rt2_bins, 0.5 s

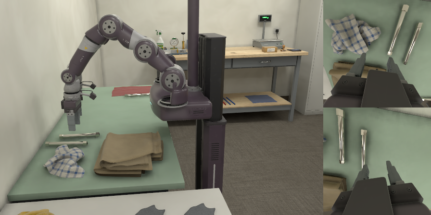R 529 -79 270, 3 -1 -100, 33 -94 2, 53. L 498 143 285, 5 0 -100, -6 -100 0, 64. Base. Camera 186 1349 759, -6 -94 -32, -100 7 -2

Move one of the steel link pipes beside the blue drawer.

0 127 152 112 131 132 73 120 138 140 124 129 136 125 101 128 128 128
